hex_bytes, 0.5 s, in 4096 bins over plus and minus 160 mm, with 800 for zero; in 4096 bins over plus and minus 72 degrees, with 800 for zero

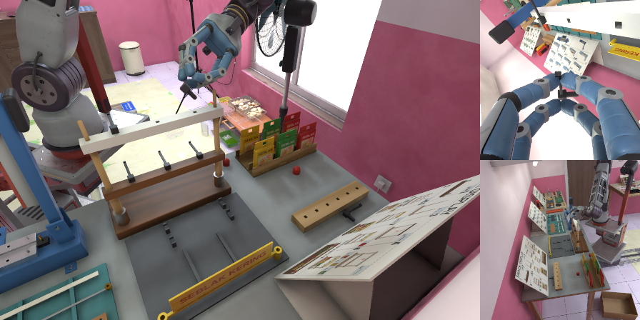R -92 196 489, -49 41 -77, 68 73 -5, 0, tips 18 -7 147, 18 8 146, -18 7 146, -18 -5 146. Base. Camera 572, 1 64 77, 100 -1 0

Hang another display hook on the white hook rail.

AF87279219676F2537FFF8007C282180084D82780085C82A8007AE831800800800
